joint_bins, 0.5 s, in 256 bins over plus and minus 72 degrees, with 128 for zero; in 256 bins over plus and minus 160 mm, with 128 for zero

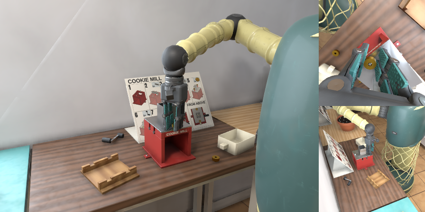R joints 115 43 71 135 102 77 -3, 497 -86 155, 0 0 -100, 100 1 0, 26. Torso joints 585. Base. Camera 116 598 469, 52 -80 -30, -84 -54 -1

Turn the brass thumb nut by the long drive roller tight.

130 128 126 127 128 126 152 28 128 128 128 128
